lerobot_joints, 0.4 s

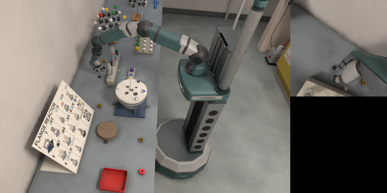R joints 22 68 56 50 0, 660 -220 73, -47 19 -86, 80 -32 -51, 7, tips 15 31 125, 16 62 126, 6 44 74. Torso joints 700. Base. Camera 487 1014 1173, -9 -66 -74, -100 7 5
{"j1.pos": 21.5, "j2.pos": 68.0, "j3.pos": 55.7, "j4.pos": 49.6, "j5.pos": 0.2, "grip.pos": 7, "thumb_x.pos": 15.2, "thumb_y.pos": 31.2, "thumb_z.pos": 124.7, "index_x.pos": 15.7, "index_y.pos": 62.2, "index_z.pos": 125.7, "middle_x.pos": 5.7, "middle_y.pos": 43.5, "middle_z.pos": 74.4, "t1.pos": 700.2, "forward.pos": 0.0, "left.pos": 0.0, "turn_left.pos": 0.0}

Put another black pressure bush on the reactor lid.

{"j1.pos": 21.4, "j2.pos": 69.3, "j3.pos": 55.2, "j4.pos": 48.6, "j5.pos": 0.3, "grip.pos": 7, "thumb_x.pos": 15.1, "thumb_y.pos": 31.1, "thumb_z.pos": 124.4, "index_x.pos": 15.5, "index_y.pos": 62.5, "index_z.pos": 125.7, "middle_x.pos": 5.5, "middle_y.pos": 43.5, "middle_z.pos": 74.5, "t1.pos": 700.3, "forward.pos": -0.1, "left.pos": 0.0, "turn_left.pos": 0.0}
